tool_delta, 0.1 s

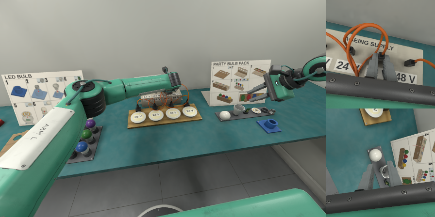R 396 313 423, -31 83 46, 0 -48 88, 28. L 17 443 661, -15 71 69, 98 1 21, 11. Base. Camera 540, 0 68 74, 100 0 0

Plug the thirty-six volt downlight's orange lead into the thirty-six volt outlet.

R500500500 L489501509500499500489 B500500500
